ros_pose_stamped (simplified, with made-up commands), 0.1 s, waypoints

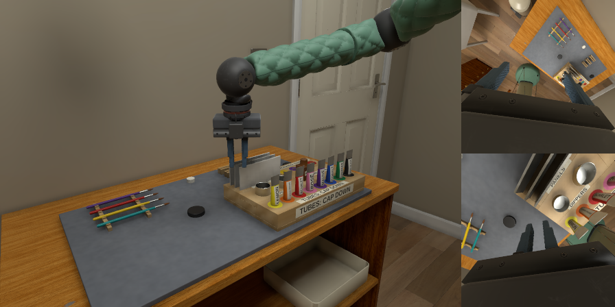R 635 -329 153, 3 -7 -100, -93 -37 0, 20. L 841 -36 624, 0 0 -100, 0 -100 0, 110. Camera 327 302 403, 44 -84 -31, -89 -45 -3
right_pose: {position: {x: 0.6346, y: -0.3287, z: 0.1530}, orientation: {x: 0.826, y: -0.562, z: 0.034, w: 0.020}}
right_gripper: {position: 0.0200}
left_pose: {position: {x: 0.8410, y: -0.0356, z: 0.6244}, orientation: {x: -1.000, y: 0.000, z: 0.001, w: 0.001}}
left_gripper: {position: 0.1100}

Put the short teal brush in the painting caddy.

right_pose: {position: {x: 0.6642, y: -0.3138, z: 0.1519}, orientation: {x: 0.789, y: -0.613, z: -0.026, w: -0.027}}
right_gripper: {position: 0.0198}
left_pose: {position: {x: 0.8411, y: -0.0359, z: 0.6241}, orientation: {x: -1.000, y: 0.000, z: 0.001, w: 0.000}}
